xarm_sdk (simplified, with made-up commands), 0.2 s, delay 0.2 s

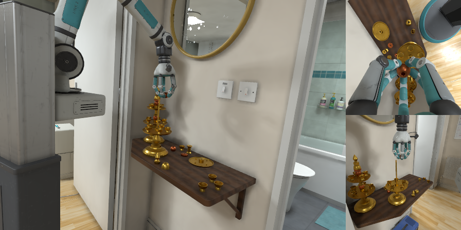R 468 -188 320, 4 -10 -99, 22 97 -9, 26, tips 0 -21 146, 19 -6 147, 13 17 146, -12 17 146, -19 -6 146. Base. Camera -397 -694 384, 87 46 -16, 48 -87 9
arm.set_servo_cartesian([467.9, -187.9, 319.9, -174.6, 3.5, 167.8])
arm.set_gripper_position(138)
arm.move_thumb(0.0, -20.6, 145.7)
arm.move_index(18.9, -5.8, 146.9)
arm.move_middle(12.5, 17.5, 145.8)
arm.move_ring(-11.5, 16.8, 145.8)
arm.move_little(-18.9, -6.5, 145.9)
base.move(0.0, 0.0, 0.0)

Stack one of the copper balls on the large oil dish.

arm.set_servo_cartesian([488.4, -143.8, 334.0, -174.6, 3.4, 168.9])
arm.set_gripper_position(58)
arm.move_thumb(0.0, -4.4, 136.6)
arm.move_index(-6.5, 1.8, 130.5)
arm.move_middle(-0.8, -3.4, 131.8)
arm.move_ring(1.9, -1.9, 132.1)
arm.move_little(3.2, 2.3, 131.9)
